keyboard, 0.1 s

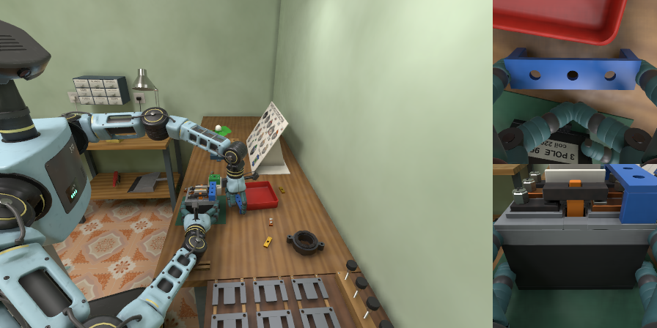R -152 538 646, -8 13 99, 100 -1 8, 105, tips 19 -60 131, 19 61 132, -19 60 132, -19 -59 132. L -29 554 692, 0 100 2, 33 2 -94, 82, tips 19 48 131, 19 -51 131, -19 -6 124, -19 4 124. Base. Camera 582, 1 48 88, 100 -3 0

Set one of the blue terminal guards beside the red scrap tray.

R> x15 L> f2 s1 x15
